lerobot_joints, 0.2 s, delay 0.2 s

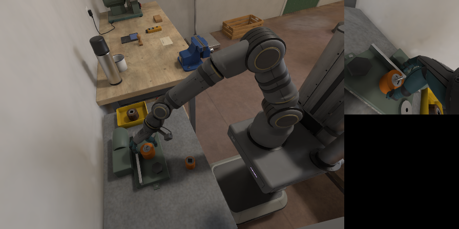R joints 20 23 7 105 21 17 -33, 553 -84 88, 0 0 -100, 100 0 0, 69, tips 13 -2 104, 18 79 105, 3 79 105. Torso joints 510. Base. Camera 474 278 672, -9 -64 -76, -96 27 -11
{"j1.pos": 20.2, "j2.pos": 22.7, "j3.pos": 6.9, "j4.pos": 105.1, "j5.pos": 21.2, "j6.pos": 17.3, "j7.pos": -32.6, "grip.pos": 86, "thumb_x.pos": 13.2, "thumb_y.pos": -2.3, "thumb_z.pos": 104.0, "index_x.pos": 18.0, "index_y.pos": 79.4, "index_z.pos": 105.2, "middle_x.pos": 3.3, "middle_y.pos": 79.5, "middle_z.pos": 105.3, "t1.pos": 509.7, "forward.pos": 0.0, "left.pos": 0.0, "turn_left.pos": 0.0}

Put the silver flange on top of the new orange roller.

{"j1.pos": 24.2, "j2.pos": 17.9, "j3.pos": 3.3, "j4.pos": 102.9, "j5.pos": 21.2, "j6.pos": 24.7, "j7.pos": -32.3, "grip.pos": 85, "thumb_x.pos": 13.2, "thumb_y.pos": -1.5, "thumb_z.pos": 104.1, "index_x.pos": 17.9, "index_y.pos": 79.7, "index_z.pos": 105.1, "middle_x.pos": 3.4, "middle_y.pos": 79.8, "middle_z.pos": 105.3, "t1.pos": 509.6, "forward.pos": 0.0, "left.pos": 0.0, "turn_left.pos": 0.0}
